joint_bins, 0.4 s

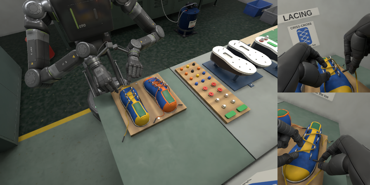R joints 52 24 -58 120 11 -89 78, 498 -20 85, 26 28 -92, 96 -13 23, 0, tips 14 40 125, 16 54 126, 6 44 65, -10 42 58, -21 41 53. L joints 28 38 -47 125 -17 -40 78, 496 50 103, 58 -52 -62, -72 2 -70, 3, tips 15 -34 124, 16 -60 126, 6 -44 72, -10 -40 65, -22 -39 58. Torso joints 239. Base. Camera 927 -89 604, -56 24 -80, 45 89 -4

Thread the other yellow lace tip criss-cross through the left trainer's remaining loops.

122 131 134 118 132 152 129 0 128 128 128 128 128 128 128 128 128 128 128 128 128 128 128 128 128 128 128 128 128 128 9 128 128 128 128 128 128 128 128 129 128 128 128 128 128 128 128 128 128 128
